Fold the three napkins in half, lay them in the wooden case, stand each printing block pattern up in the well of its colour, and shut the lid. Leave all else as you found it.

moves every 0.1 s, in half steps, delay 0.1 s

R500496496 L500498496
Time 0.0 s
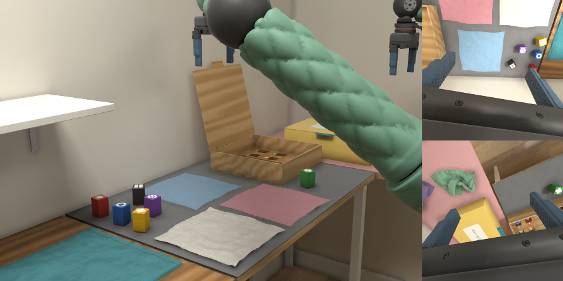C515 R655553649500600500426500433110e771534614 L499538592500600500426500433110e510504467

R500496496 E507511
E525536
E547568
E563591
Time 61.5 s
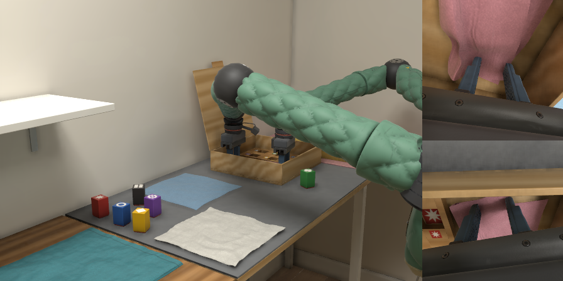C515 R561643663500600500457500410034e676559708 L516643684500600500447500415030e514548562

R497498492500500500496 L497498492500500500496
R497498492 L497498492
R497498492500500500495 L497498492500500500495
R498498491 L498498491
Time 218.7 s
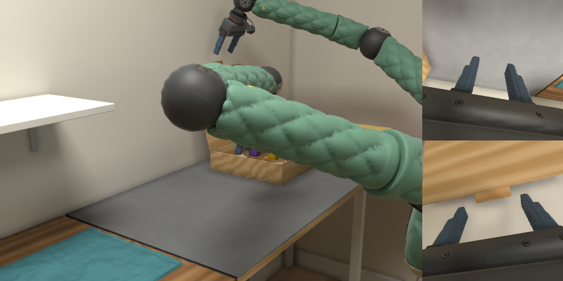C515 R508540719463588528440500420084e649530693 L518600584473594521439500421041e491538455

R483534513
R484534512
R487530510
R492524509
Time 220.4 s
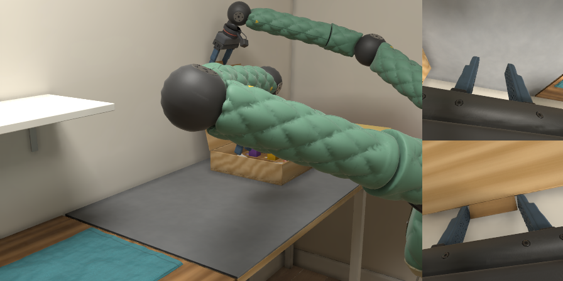C515 R502552724462588529440500420074e645536694 L518600584473594521439500421041e491538455

R502496499500500500495
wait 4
R510494493
R517492487
R527490479501500502500
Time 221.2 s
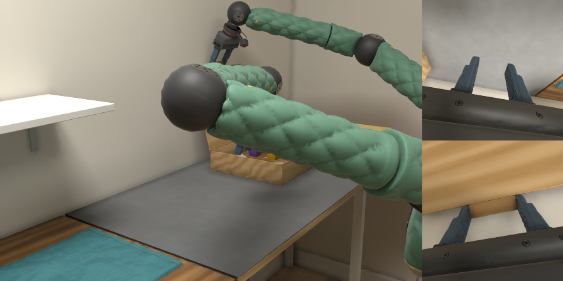C515 R503551724462588529440500420070e646536694 L518600584473594521439500421041e491538455

R532488476
R537488472e521496504
R538490471500500500500
R543490467501500502500
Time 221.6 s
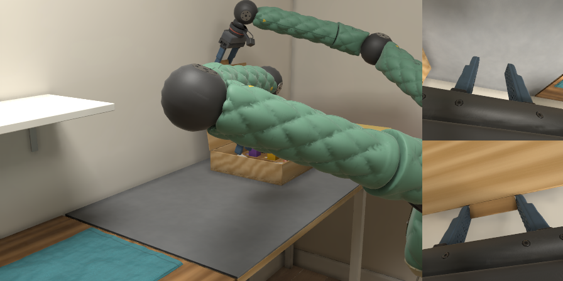C515 R509550719461587529440500420070e653534696 L519600584473594521439500421041e491538455

R544490466
R549494462501500502500
R549496462 L502498499
R548498461501500502500
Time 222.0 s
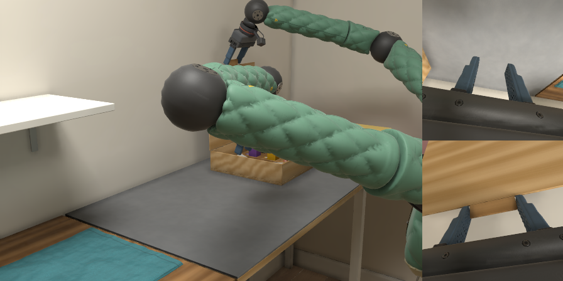C515 R518549712460586531439500421070e662534698 L518600585473594521439500421041e491538455

R546500462
R542500466
R532500473500498500500e517502502
R518498484
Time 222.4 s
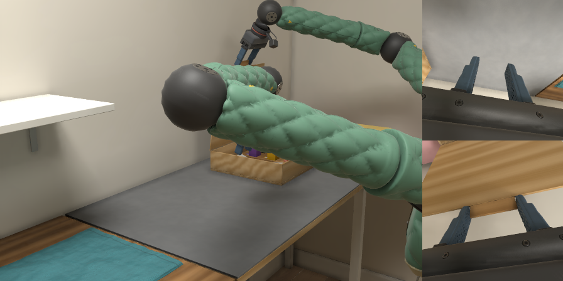C515 R527550705459586531439500421070e671535700 L519600585473594521439500421041e491538455

hold
R500494497500500500500
hold
R504496495
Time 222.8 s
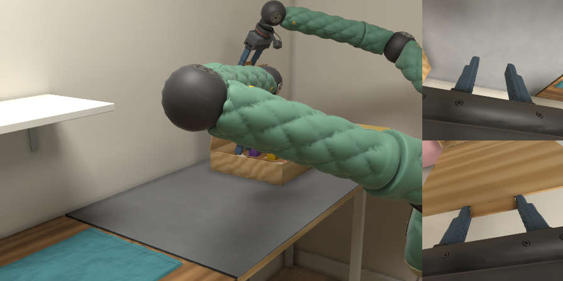C515 R529550704459586531440500420070e674534700 L518600585473594521439500421041e491538455

R519500483
R537506469501500502500
R550512459501500502500
R554516456501500502500
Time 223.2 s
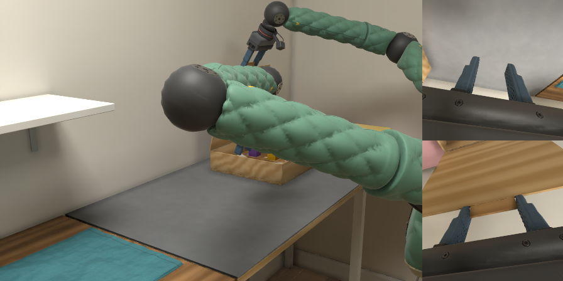C515 R534552700458585532439500420070e680536701 L519601585473594521439500421041e491538455

R554518456501500502500
R551520458501500502500e535512506
R548522461501498502500e532512506
R547526459503498500500e530516507
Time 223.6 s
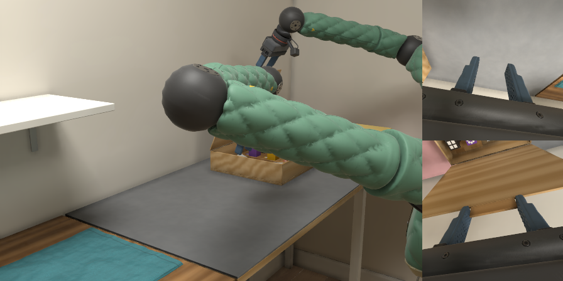C515 R545556692456583533439500421070e690539703 L519600585473594521439500421041e491538455

R544528462501500502500e528518507
R544530462501500502500e526518505
R542534463e528520507
R542536463503498500500e525522506
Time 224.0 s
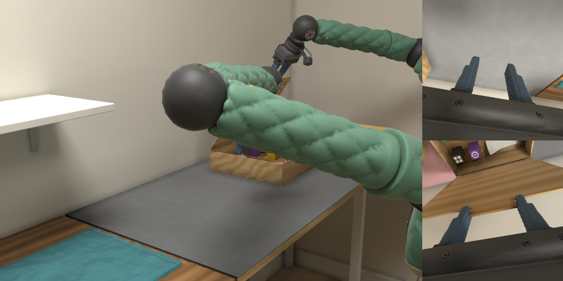C515 R554563684454582534439500421070e698542704 L519601585473594521439500421041e491538455

R542542463503500500500e525522506
R542546463502500503500e525526506
R537544466e522524506
R531538471501500502500
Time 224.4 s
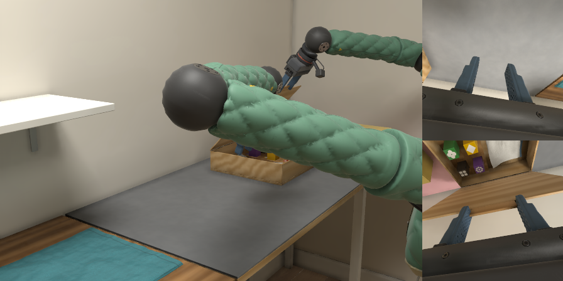C515 R562571679453581536440500420070e704546704 L519600585473594521439500421041e491538455

R517520482
hold
hold
hold
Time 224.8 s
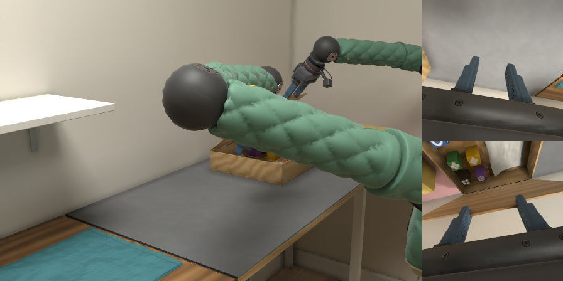C515 R566577675452580536440500420070e707549705 L519600585473594521439500421041e491538455

R510514487
R521532479501500502500
R528548474
R529556472501500502500
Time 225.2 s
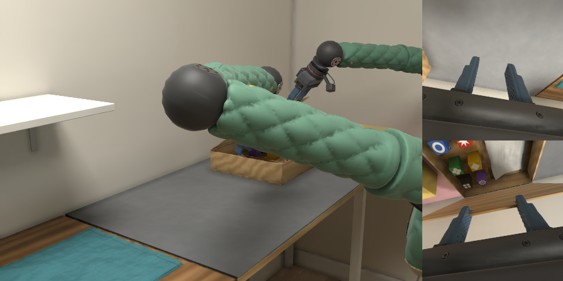C515 R569582673452579537439500420070e709550705 L519600585473594521439500421041e490538455

R528558474501500502500e514524505
R525556476501500502500e511524504
R521556479501500502500e508524504
R518558481501500502500e506524505
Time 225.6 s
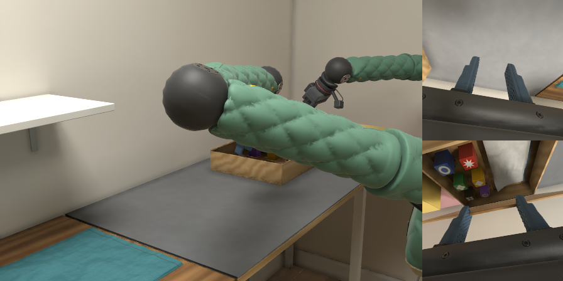C515 R575594668450578538439500420070e713556706 L519600585473594521439500421041e491538455

R517560482501500502500
R516560485501500502500
R513560487501498502500
R511560489501498502500
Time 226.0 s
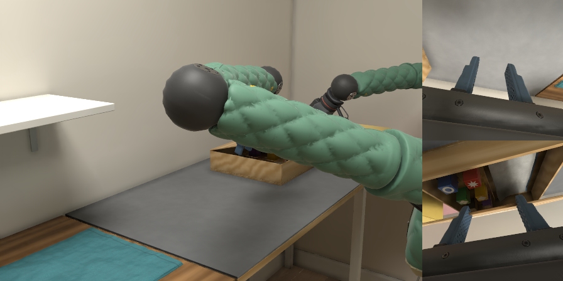C515 R579607666449576539439500421070e715561706 L519600585473594521439500421041e491539455

R508558491501500502500
R507552492501498502500
R504546495e492516503
R502534496
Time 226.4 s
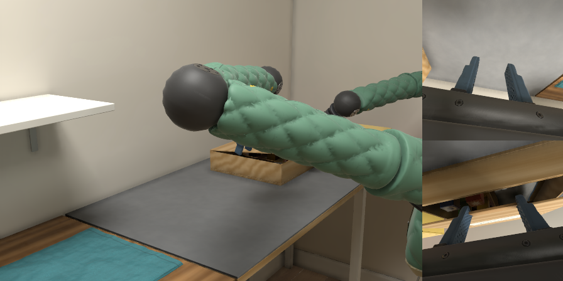C515 R580620664448575540439500420070e716567707 L519600585473594521439500421041e491539455

R502516496
hold
R500496497498498501500
hold
R500496497500498503500
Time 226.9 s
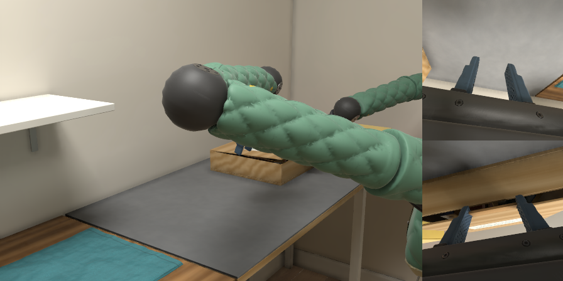C515 R580623664448575540440501420070e715569708 L518601585473594521439500421041e491538455

hold
hold
hold
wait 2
R499496496
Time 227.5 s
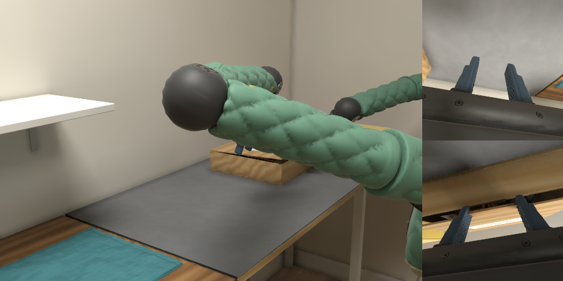C515 R580623664447575540440500420070e716569708 L519600585473594521439500421041e491538455

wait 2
R499508496
R499518496
R499520496500498503500
R499514496
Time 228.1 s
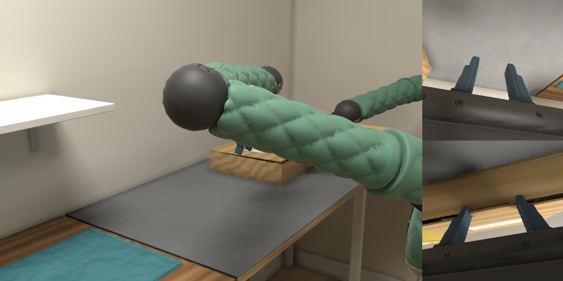C515 R580626664447574541439500420070e715570708 L519600585473594521439500421041e491538455

hold
hold
R498500497499500498516
hold
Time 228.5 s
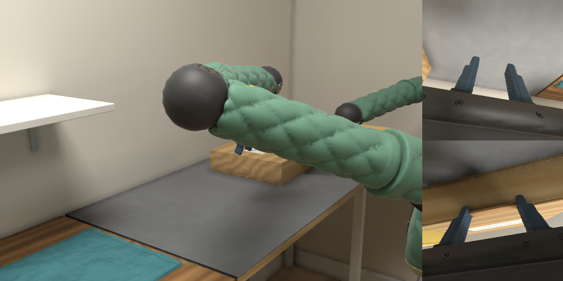C515 R580627664446574541439500420070e715571708 L519600585473594521439500421041e490538455

hold
hold
hold
hold
R508486491
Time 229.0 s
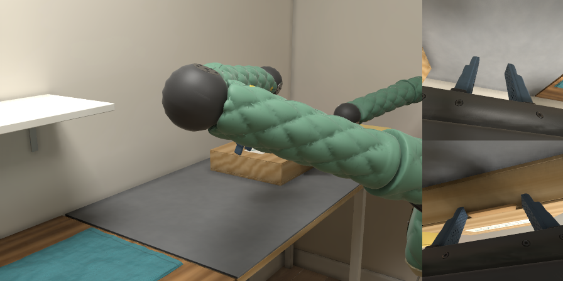C515 R580628664447574541439500420086e714571708 L519601585473594521439500421041e491538455

R515474486
R516462488496500495500
R514454492493500490500
R512446493488500484500e499466496
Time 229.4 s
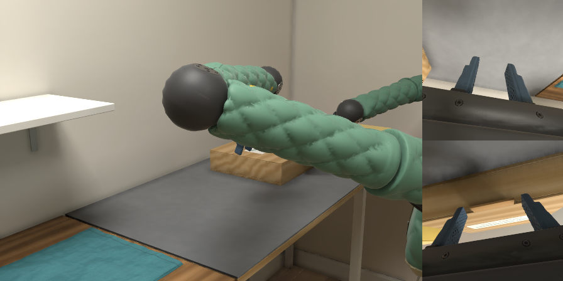C515 R582624662448575540440500420086e716569708 L519600585473594521439500421041e491538455

R514440495484500479500e495460494
R514430495483500478500e491462494
R517426492483500478500e491462494
R517426492486500478500
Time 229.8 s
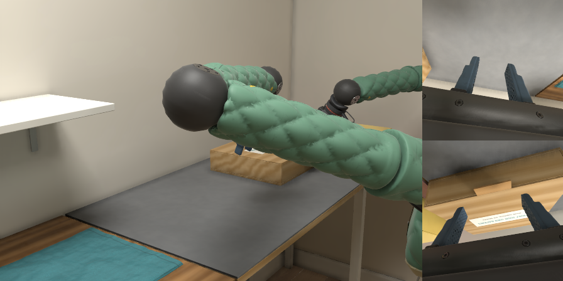C515 R585612662458585531440500420086e717562706 L519601585473594521439500421041e491539455

R514438495487500480500
R506460495
hold
R502498499500500500500
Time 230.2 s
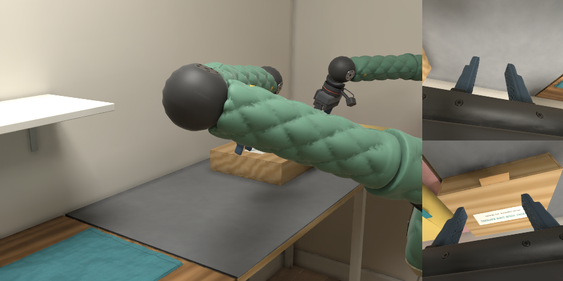C515 R588600661470593523440500420086e716556705 L519600585473594521439500421041e490538455

hold
hold
R500496497
hold
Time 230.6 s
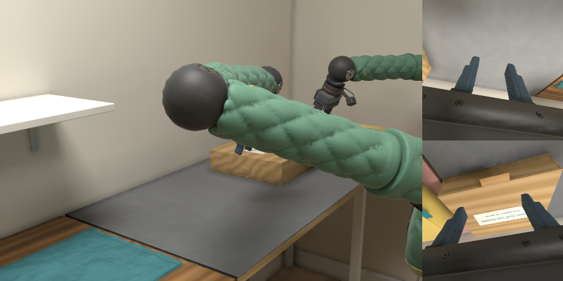C515 R588600661470593523440500420086e716556705 L519600585473594521439500421041e490538455

hold
hold
hold
hold
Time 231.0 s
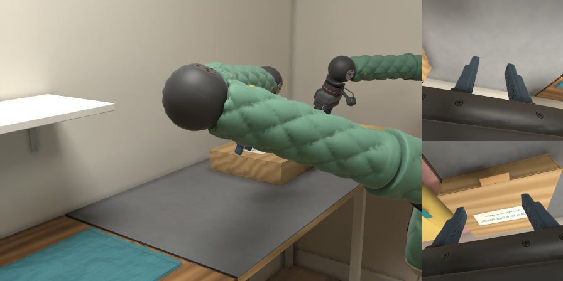C515 R588600661470593523440500420086e716556705 L519600585473594521439500421041e491538455

hold
hold
hold
hold
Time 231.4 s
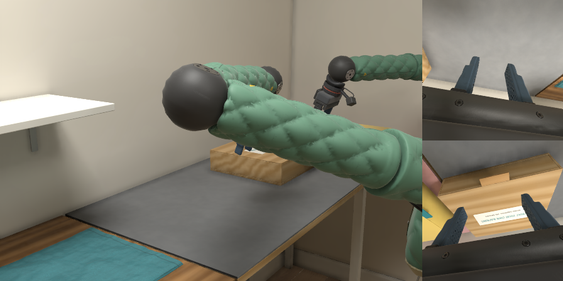C515 R588600661470593523440500420086e716556705 L519600585473594521439500421041e491538455

done
